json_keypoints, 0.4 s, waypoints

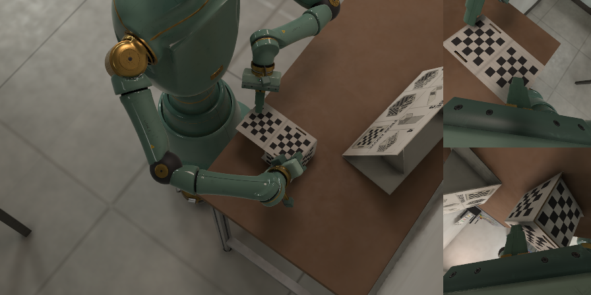R 538 -64 130, -12 81 -57, -51 -54 -66, 0. L 354 -26 155, 31 -48 -82, -84 -54 0, 0. Base. Camera 883 -630 1759, -30 25 -92, 74 67 -6
{"right": {"points": [552.4, -161.3, 199.1, 543.4, -58.6, 136.9, 533.1, -69.4, 123.6]}, "left": {"points": [316.3, 32.6, 253.0, 345.2, -31.0, 154.8, 362.1, -20.2, 154.9]}, "base": [0.0, 0.0, 0.000]}

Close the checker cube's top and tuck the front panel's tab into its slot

{"right": {"points": [551.5, -162.3, 192.5, 543.5, -59.6, 130.1, 533.1, -70.4, 116.8]}, "left": {"points": [298.3, -7.0, 217.1, 329.8, -72.0, 120.8, 346.5, -60.9, 120.9]}, "base": [0.3, -0.3, 0.000]}
